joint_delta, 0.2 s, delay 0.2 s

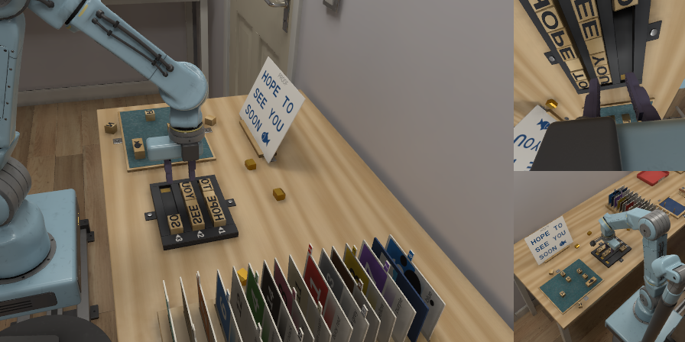R joints 17 11 11 122 -19 55 74, 433 -49 63, 0 -2 -100, -100 3 0, 34. Torso joints 373. Camera 302 -829 632, 27 77 -58, 95 -30 5

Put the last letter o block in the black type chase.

R330563511409413565765500
